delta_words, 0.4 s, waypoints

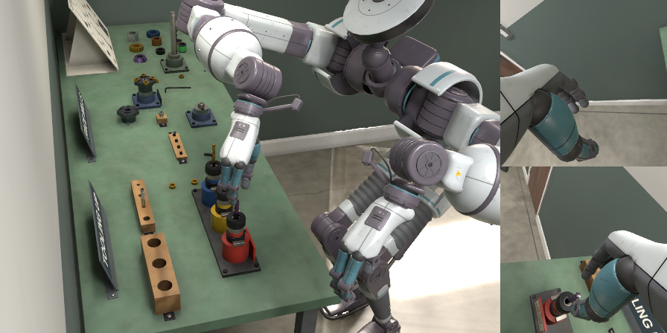R 9 819 1093, -1 100 0, -43 -1 -90, 26, tips 21 26 155, 23 92 157, 9 54 100. L 236 816 820, 1 100 0, 65 0 76, 62, tips 21 -17 154, 34 -99 155, 9 -99 155. Camera 1851, 2 57 82, 100 -4 0

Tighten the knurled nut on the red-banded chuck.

R right 0 open 90t500461497i511537497m500569554 L right 0 open 1t500501500i500500500m500500500
